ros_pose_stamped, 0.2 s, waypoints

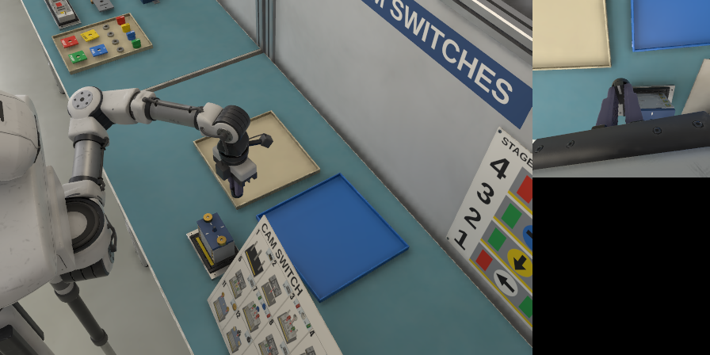R 606 126 129, 0 1 -100, 34 -94 -1, 11. Base. Camera 402 -658 1153, 22 60 -77, 94 -34 0
pose: {position: {x: 0.6065, y: 0.1264, z: 0.1285}, orientation: {x: -0.985, y: -0.175, z: -0.001, w: 0.003}}
gripper: {position: 0.0107}
base: {forward: 0.0000, left: 0.0000, turn_left: 0.000}

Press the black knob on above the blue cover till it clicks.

pose: {position: {x: 0.5403, y: 0.0636, z: 0.1364}, orientation: {x: -0.995, y: -0.100, z: 0.005, w: 0.000}}
gripper: {position: 0.0000}
base: {forward: -0.0002, left: 0.0003, turn_left: -0.001}
